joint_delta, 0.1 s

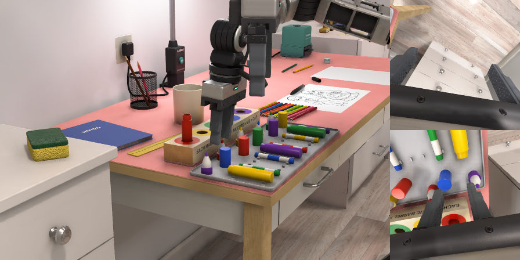R joints 109 7 -108 79 -73 78 -93, 482 6 828, 8 -3 -100, 33 94 0, 37. L joints -15 130 34 98 131 -97 28, 376 321 1022, 0 0 -100, 0 100 0, 110. Torso joints 241. Base. Camera 306 1178 1212, 18 -94 -30, -98 -19 -1

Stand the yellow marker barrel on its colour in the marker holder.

R467489529448561535460500 B500500500
